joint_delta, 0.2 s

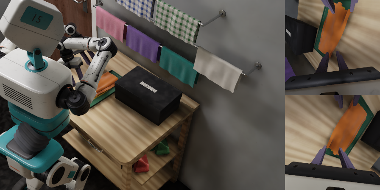R joints 110 -5 -109 94 111 -89 82, 350 2 58, 0 -34 -94, 17 -93 33, 53. L joints 77 32 -77 87 100 -65 -110, 522 11 66, 4 -59 -81, -34 75 -57, 31. Torso joints 279. Base. Camera -831 -996 1480, 64 32 -70, 51 -86 7

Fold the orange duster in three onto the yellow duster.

R507517506525488516431496 L539478462498482496602503 T498 B500500500
